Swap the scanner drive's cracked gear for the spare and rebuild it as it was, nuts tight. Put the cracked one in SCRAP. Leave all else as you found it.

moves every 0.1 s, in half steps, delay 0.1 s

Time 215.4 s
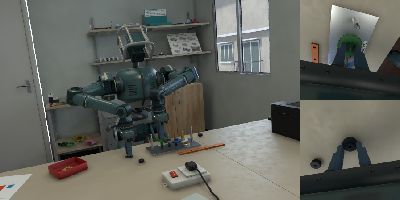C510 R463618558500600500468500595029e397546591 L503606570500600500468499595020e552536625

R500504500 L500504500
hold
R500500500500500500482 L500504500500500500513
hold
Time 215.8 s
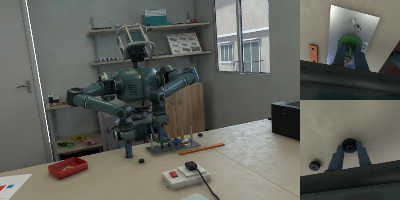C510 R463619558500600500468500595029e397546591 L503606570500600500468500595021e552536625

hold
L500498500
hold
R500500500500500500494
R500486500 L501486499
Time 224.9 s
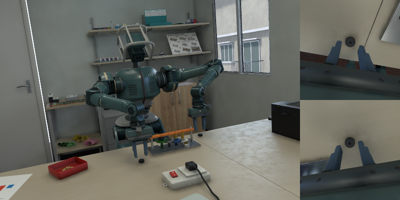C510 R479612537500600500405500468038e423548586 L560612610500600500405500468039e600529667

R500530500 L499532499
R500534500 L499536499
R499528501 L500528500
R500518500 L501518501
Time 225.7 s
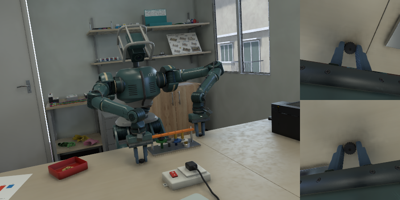C510 R479620537500600500405500468025e424551587 L560619610500600500405500468024e600533666

L500500500
hold
R501496501500498500493 L500496500500494500495
R503476506500492500504 L497478497500472500500
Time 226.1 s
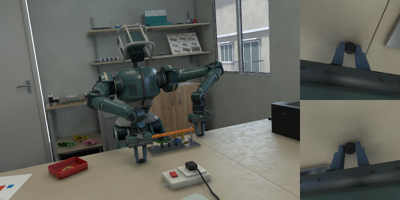C510 R479619537500600500405500467025e424551587 L560619610500600500406500467024e600533666

R505452512500484500500 L494454490500446500500
R513430529500478500500 L485434474501426499500e485466484
R523422549500476500500 L476424455501416499500e472458466
R530424567500474500500e479452500 L465424440501412499500e464456457
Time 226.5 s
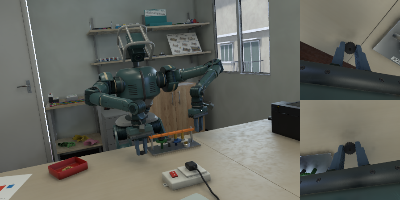C510 R482605544500600499412500452025e420544586 L556605604500600500438500422024e597527663

R534434577501474499500 L459434432500412500500e456464448
R536440583503474500500 L455440425500410500500e449468443
R536450583503474500500 L455450425500410500500e444472443
R531472574500474500500 L461472435500410500500e448480450
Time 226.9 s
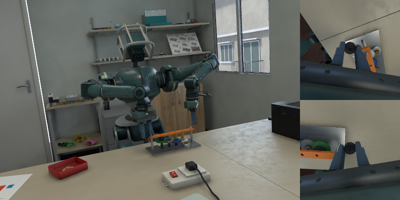C510 R489594559500600500421500438025e418537587 L547594590500600501489501401024e587520651

R524492557500476500500 L469492450499416499500
R514502531501484499500 L482502471499446499500
R506502510
hold
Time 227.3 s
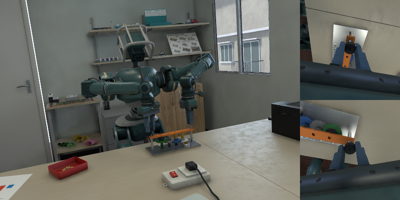C510 R492593567500600500429500429025e418536587 L543593583500600500529500404024e581519645

R500500500 L501500501499500501500
hold
hold
L500502500500498500500
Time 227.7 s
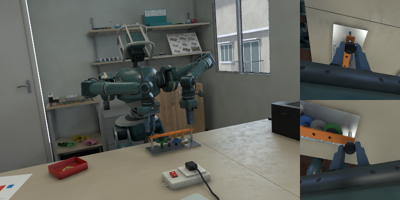C510 R492593567500600500429500430025e418536587 L543593584500600500529500404024e581519646

R500504500500498500500 L500504500500488500500
R500508500500494500500 L500508503501480499500
R500510500 L499510501501484499500
R500510500 L500510500
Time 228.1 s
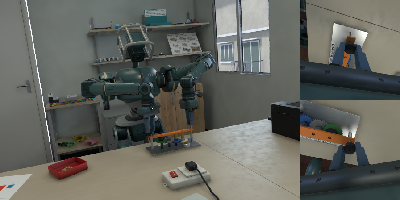C510 R492594567500600500431500428025e418537587 L543594584500600500539500408024e581519645

R500512500 L500510500
R500512500 L500510500
R500510500 L500510500
R500510500 L500514500
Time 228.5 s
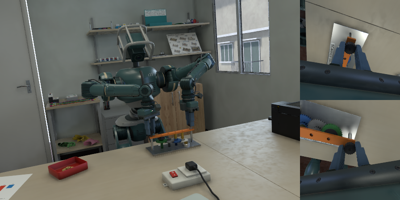C510 R492597567500600500431500428025e418538587 L543596584500600500539500408024e581520645

R500510500 L500512500
R500510500 L500508500
L499504501
L499504501
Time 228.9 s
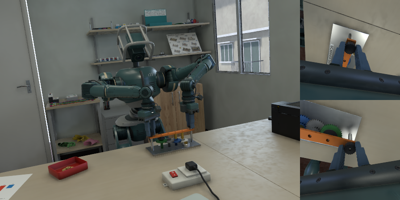C510 R492598567500600500431500428025e419539587 L543598584501600500539500408024e581521645

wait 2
R500502500500548500500 L499504501500548503500
R500502500501596501500 L499504501500596503500e507512502
R500504500501618501500 L499504501501618501500
R500504500499618501500 L499504499500620500500
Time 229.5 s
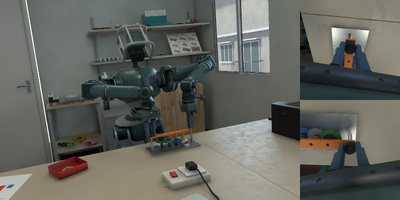C510 R492598567500600500404500473025e419538587 L543598584500600500487500401024e582523645

R499504499499620501500e503490500 L499504499500622500500e507520499
R500504500501620501500 L499504499501620501500
R500504500501622501500 L499504499501622501500e504514499
R500504500501620501500 L499504499500622500500
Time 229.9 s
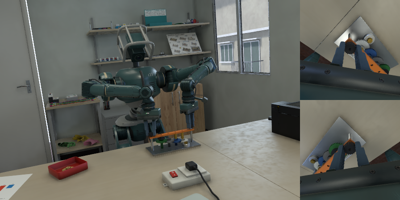C510 R492598567500600500411500546025e419537587 L543598584500600500423500437024e583526645

R500504500501620501500 L499504499499620501500e503510500
R500504497501620501500 L499504499500622503500
R500504497501620501500 L499504499500622500500
R500502497501620501500e503488500 L499504499500620500500e503512500
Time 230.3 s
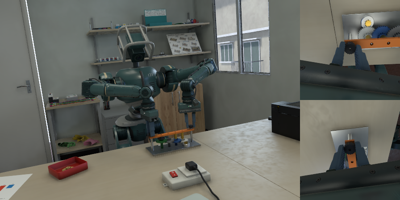C510 R492598567500600500487500599025e419536587 L543598584500600500404500528024e584529645

R500502497499622501500 L497504497501622501500
R500502497499620501500 L496504498501622501500
R500502497500620500500 L497504500500622503500e503508500
R500502497500620500500 L497504500500622503500
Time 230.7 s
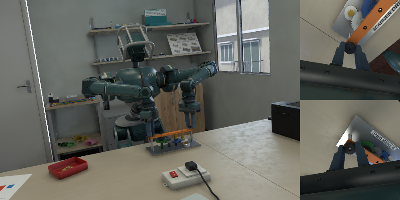C510 R492598567500600500559500581025e419534587 L543598584500600500449500586024e585531645

R499502499500620503500 L497504500500622500500
R499502499501622501500 L497504500500622500500
R499502499500622500500 L497504500501622501500e500512497
R499502499499620501500 L497504500501620501500
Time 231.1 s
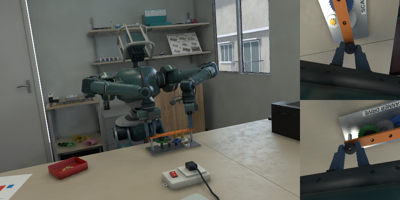C510 R492598567500600500600500507025e419533587 L543598584500600500532500595024e586533645

R499502499500620503500e505484503 L497504500501622501500e501508499
R499502499500620503500 L497504500500622500500
R499502499500620503500 L497504500500622500500e501504501
R499502499501612501500 L497504500501614501500
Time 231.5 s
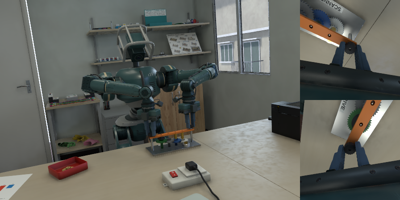C510 R492598567500600500571500429025e420530588 L543598584500600500593500537024e586535645

R499502499501572501500 L497504500501574501500
L497504500500530500500
hold
R499502499500500500500
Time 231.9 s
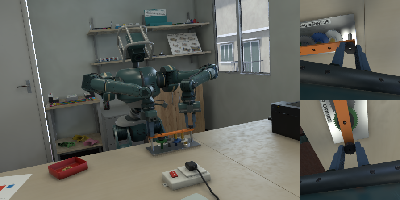C510 R492599567500600500535500406025e420529588 L543598584500600500600500495024e586535645

hold
hold
L500500500
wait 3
R499502499500500500510 L500500500500500500512
hold
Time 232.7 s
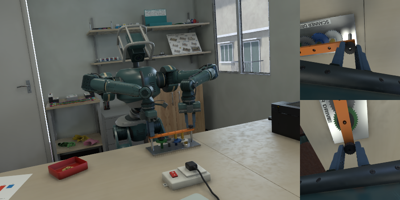C510 R492599567500600500535500406026e420529588 L543598584500600500600500495029e586535645

hold
hold
R501500501500496500500 L500500500500496500500
R500500500500462500500 L499502499500462500500
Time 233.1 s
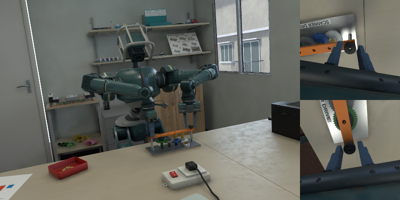C510 R492599567500600500536500407035e420529588 L543598584500600500600500496036e586535646

R500500500500416500500 L497504500500416500500
R500500500500388500500 L497502500500388500500e497490500
R501500501500380500500 L500500500500380500500
R500500500500380500500 L500498500500380500500
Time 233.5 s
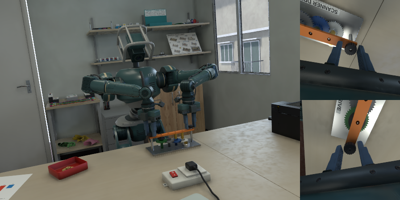C510 R492599567500600500587500452035e420532587 L543598584500600500579500561036e586534645

R500500500500380500500 L501500501500380500500e499494499
R500500500501382499500 L501502501500382500500
R500500500501380499500 L500500500500380500500e497488500
R500502500499380499500 L500502500500380500500
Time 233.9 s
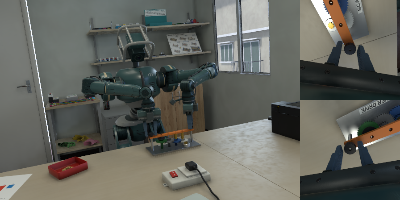C510 R492599567500600501594500535035e420534587 L543598584500600500505500600036e585533645

R500500500499380499500e500502500 L500498500500380500500e496486498
R500498500500380500500 L500500500500382500500
R501498499500380500500 L500500500500380500500
R501502501501380499500 L500500500501380501500e497490500
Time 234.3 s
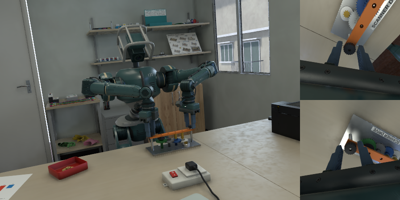C510 R492599567500600500534500594035e419535587 L543598584500600500428500569036e585531645

R500500500501380499500 L500500500500380500500
R500500500500380500500 L500500500500380500500e496482501
R500500500500380500500 L499500501500380500500
R501500501501380499500 L500498500500380500500
